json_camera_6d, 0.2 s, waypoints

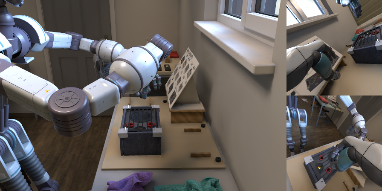R -6 -9 1229, 4 93 36, -52 -29 81, 15, tips 22 41 153, 33 75 154, 9 77 155. L 56 -48 1637, 34 94 -1, -56 21 80, 58, tips 22 -18 153, 34 -97 155, 9 -97 155. Base. Camera 1588, -3 -93 -37
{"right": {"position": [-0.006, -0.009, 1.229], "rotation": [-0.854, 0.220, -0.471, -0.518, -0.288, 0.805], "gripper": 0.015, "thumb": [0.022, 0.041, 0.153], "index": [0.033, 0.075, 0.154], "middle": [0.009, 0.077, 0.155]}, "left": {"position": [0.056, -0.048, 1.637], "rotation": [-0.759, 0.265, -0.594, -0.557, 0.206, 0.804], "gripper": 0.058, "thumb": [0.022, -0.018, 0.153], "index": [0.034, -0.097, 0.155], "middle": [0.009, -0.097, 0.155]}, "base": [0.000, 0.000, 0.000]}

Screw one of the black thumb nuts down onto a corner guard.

{"right": {"position": [-0.054, 0.025, 1.219], "rotation": [-0.790, 0.240, -0.564, -0.612, -0.276, 0.741], "gripper": 0.000, "thumb": [0.023, 0.052, 0.150], "index": [0.032, 0.070, 0.153], "middle": [0.009, 0.070, 0.153]}, "left": {"position": [0.057, -0.048, 1.637], "rotation": [-0.759, 0.266, -0.594, -0.558, 0.206, 0.804], "gripper": 0.058, "thumb": [0.021, -0.018, 0.153], "index": [0.034, -0.097, 0.155], "middle": [0.009, -0.097, 0.155]}, "base": [0.000, 0.000, 0.000]}
